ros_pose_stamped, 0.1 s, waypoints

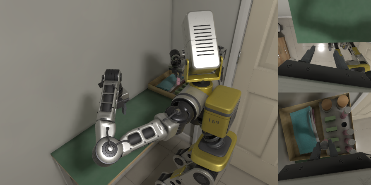R 349 -408 154, -1 -34 -94, -100 4 0, 25. L 307 288 303, 8 -3 -100, -33 -94 0, 61. Base. Camera -216 758 886, 52 -64 -56, -80 -60 -6
right_pose: {position: {x: 0.3490, y: -0.4079, z: 0.1543}, orientation: {x: 0.682, y: -0.710, z: 0.122, w: 0.125}}
right_gripper: {position: 0.0250}
left_pose: {position: {x: 0.3074, y: 0.2876, z: 0.3028}, orientation: {x: 0.985, y: -0.169, z: 0.041, w: 0.007}}
left_gripper: {position: 0.0613}
base: {forward: 0.0000, left: 0.0000, turn_left: 0.000}

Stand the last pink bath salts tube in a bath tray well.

right_pose: {position: {x: 0.3421, y: -0.4211, z: 0.1543}, orientation: {x: 0.652, y: -0.737, z: 0.116, w: 0.134}}
right_gripper: {position: 0.0192}
left_pose: {position: {x: 0.3074, y: 0.2876, z: 0.3034}, orientation: {x: 0.984, y: -0.171, z: 0.045, w: 0.008}}
